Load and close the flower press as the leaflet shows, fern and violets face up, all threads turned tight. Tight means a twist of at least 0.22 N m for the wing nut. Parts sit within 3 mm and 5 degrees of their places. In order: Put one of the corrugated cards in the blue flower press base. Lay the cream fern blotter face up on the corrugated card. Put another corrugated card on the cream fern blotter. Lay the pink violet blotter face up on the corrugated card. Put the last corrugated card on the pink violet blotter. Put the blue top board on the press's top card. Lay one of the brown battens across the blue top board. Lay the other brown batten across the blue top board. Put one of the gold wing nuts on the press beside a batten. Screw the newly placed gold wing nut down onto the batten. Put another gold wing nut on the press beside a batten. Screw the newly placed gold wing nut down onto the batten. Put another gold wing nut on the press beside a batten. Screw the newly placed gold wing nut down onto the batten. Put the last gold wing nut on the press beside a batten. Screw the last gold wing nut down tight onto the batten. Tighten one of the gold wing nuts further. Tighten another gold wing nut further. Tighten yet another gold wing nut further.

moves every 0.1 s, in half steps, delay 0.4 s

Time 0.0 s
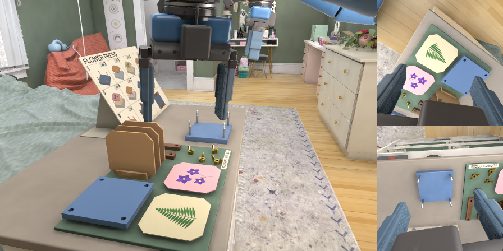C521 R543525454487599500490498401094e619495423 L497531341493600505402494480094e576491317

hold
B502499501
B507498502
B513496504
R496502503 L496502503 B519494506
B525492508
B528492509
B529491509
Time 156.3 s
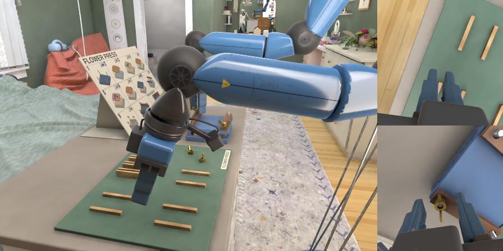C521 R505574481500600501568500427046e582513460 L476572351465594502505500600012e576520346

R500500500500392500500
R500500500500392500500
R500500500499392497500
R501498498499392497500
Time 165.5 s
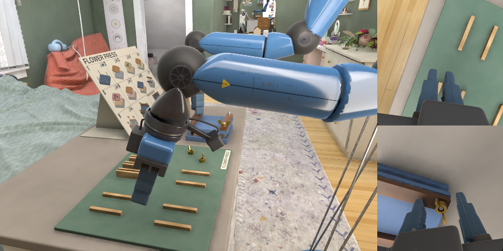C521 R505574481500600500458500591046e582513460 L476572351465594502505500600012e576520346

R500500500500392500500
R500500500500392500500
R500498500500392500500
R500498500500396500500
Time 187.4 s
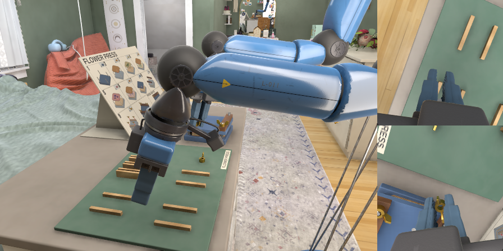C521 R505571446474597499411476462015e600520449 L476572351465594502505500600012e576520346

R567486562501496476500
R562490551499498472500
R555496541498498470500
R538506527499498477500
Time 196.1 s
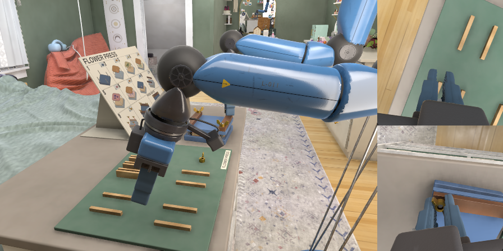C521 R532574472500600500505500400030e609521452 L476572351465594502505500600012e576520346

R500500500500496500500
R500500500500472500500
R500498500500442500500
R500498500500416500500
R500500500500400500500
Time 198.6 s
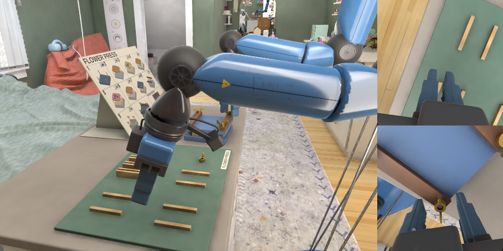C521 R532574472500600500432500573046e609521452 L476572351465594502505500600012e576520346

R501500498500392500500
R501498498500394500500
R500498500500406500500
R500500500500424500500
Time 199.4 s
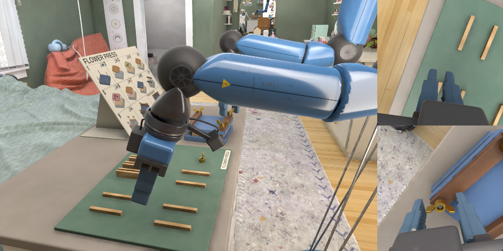C521 R532574472500600500428500430046e609521452 L476572351465594502505500600012e576520346

hold
R502498501500502500465
hold
hold
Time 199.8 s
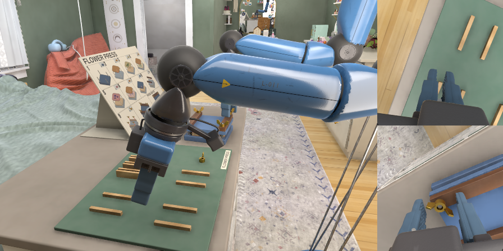C521 R532574472500600500447501415046e609521452 L476572351465594502505500600012e576520346

R500500500
hold
hold
hold
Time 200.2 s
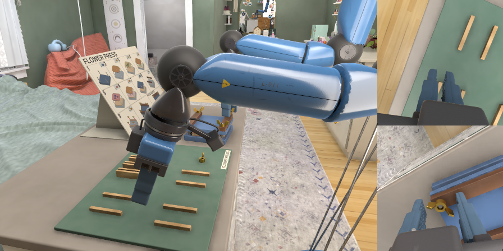C521 R532574472500600500446501416036e609521452 L476572351465594502505500600012e576520346

hold
R500500500500528500500
R500500500500560500500
R500500500500584500500
R500500500500600500500
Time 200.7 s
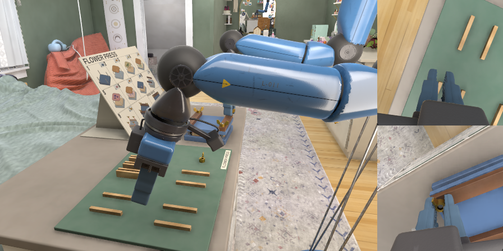C521 R532574472500600500446501416015e609521452 L476572351465594502505500600012e576520346

R500500500500606500500
R500500500500608500500
R500500500500608500500
R500500500500608500500
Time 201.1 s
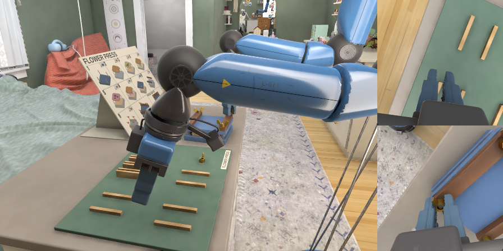C521 R532574472500600500408500461014e609521452 L476572351465594502505500600012e576520346

R500500500500608500500
R500500500500608500500
R500500500500610500500
R500500500500610500500
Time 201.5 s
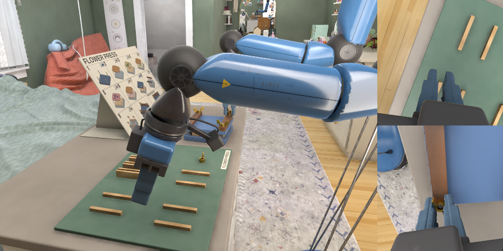C521 R532574472500600500409500542014e609521452 L476572351465594502505500600012e576520346

R500500500501608498500
R500500500501608498500
R500500500500608500500
R500500500500608500500
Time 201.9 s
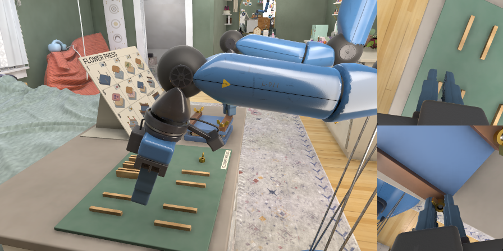C521 R532574472500600500470500596014e609521452 L476572351465594502505500600012e576520346

R500500500500608500500
R500500500502608501500
R500500500500608500500
R500500500500608500500
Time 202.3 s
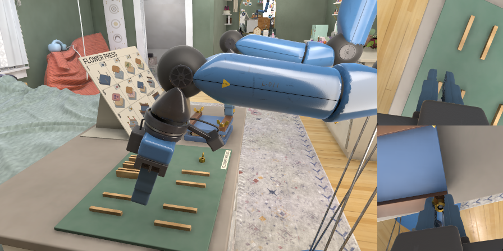C521 R532574472500600500551500586015e609521452 L476572351465594502505500600012e576520346

R500500500500608500500
R500500500500608500500
R500500500501608498500
R500500500501608498500
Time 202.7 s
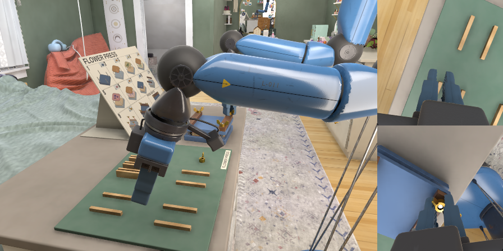C521 R532575472500600500598500520015e609521452 L476572351465594502505500600012e576520346

R500500500500608500500
R500500500500606500500
R500500500500594500500
R500500500502576501500
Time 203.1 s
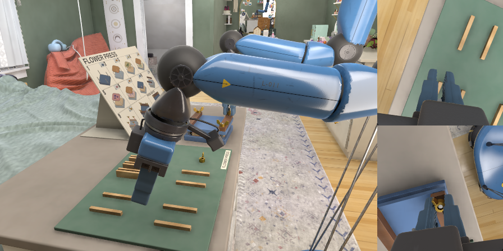C521 R532575472501600500581499441015e609521452 L476572351465594502505500600012e576520346

R500500500500554500500
R500500500500538500531
R500500500500520500500
hold
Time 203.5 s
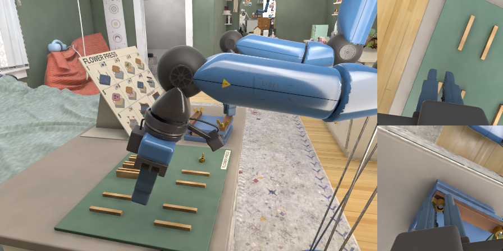C521 R532575472500600500523500403015e609521452 L476572351465594502505500600012e576520346

hold
hold
hold
R500498500500494500500
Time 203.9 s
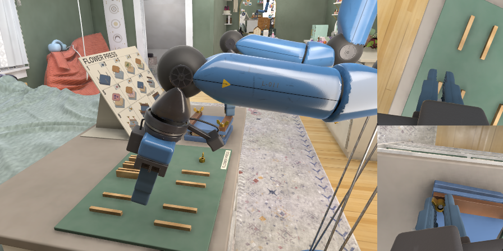C521 R532575472500600500505500400030e609521452 L476572351465594502505500600012e576520346

R500498500500470500500
R500500500500444500500
R500500500500418500500
R500500500500400500500
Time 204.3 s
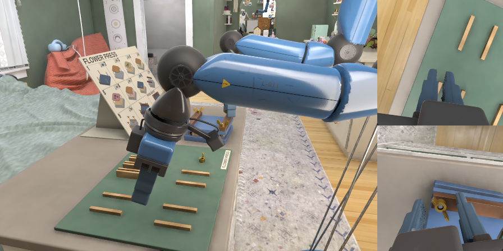C521 R532575472500600500508500400046e609521452 L476572351465594502505500600012e576520346

R500500500500392500500
R500500500500392500500
R500500500500392500500
R500500500500392500500
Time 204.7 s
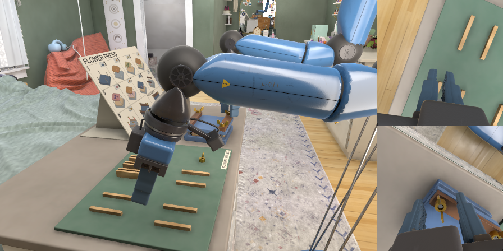C521 R532575472500600500562500422046e609521452 L476572351465594502505500600012e576520346

R503498499500392500500
R503498499498392499500
R500500500498392499500
R499500502500392500500
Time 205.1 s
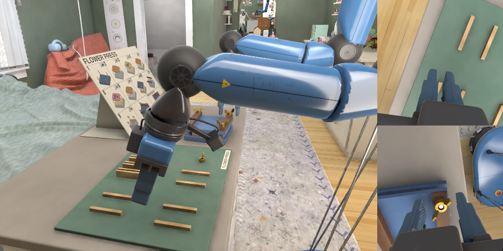C521 R532575472500600500600500494046e609521452 L476572351465594502505500600012e576520346

R500500500500392500500
R501500498500392500500
R500500500500392500500
R500498500500392500500
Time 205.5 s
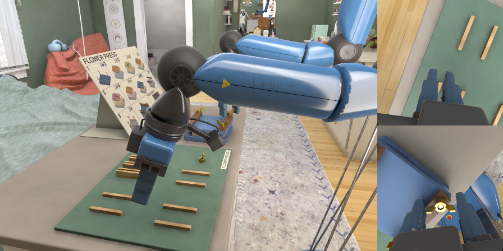C521 R532575472500600500572500570046e609521452 L476572351465594502505500600012e576520346

R500498500500392500500
R500500500500392500500
R500500500498392499500
R500500500498392499500
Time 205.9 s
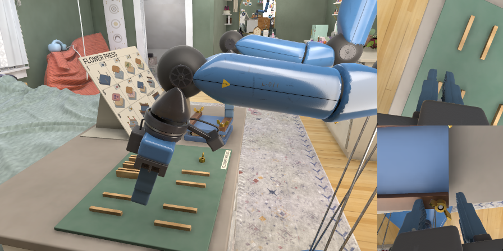C521 R532575472500600500497500600046e609521452 L476572351465594502505500600012e576520346

R500500500500392500500
R500500500499392502500
R500498500499392502500
R502498501500392500500
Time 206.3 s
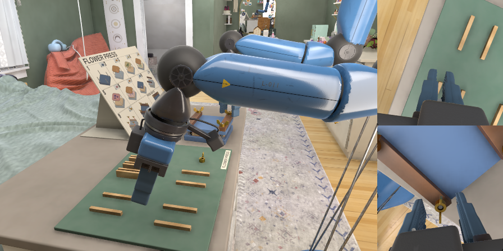C521 R532575472501600500424501565046e609521452 L476572351465594502505500600012e576520346

R502500501500392500500
R500500500500394500500
R500500500500408500500
R500500500500424500500
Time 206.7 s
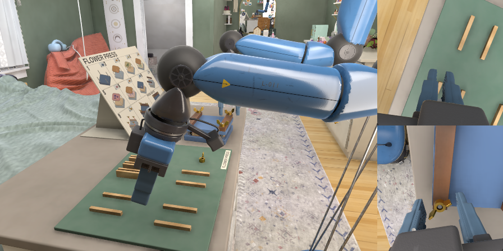C521 R532575472500600500401500487046e609521452 L476572351465594502505500600012e576520346

R500500500500444500500
R501498498499464502500
R500498500499482502500
R500500500500494500500
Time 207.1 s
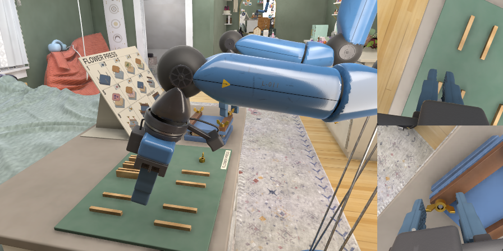C521 R532575472501600500433500425046e609521452 L476572351465594502505500600012e576520346

hold
R500500500500500500466
hold
hold
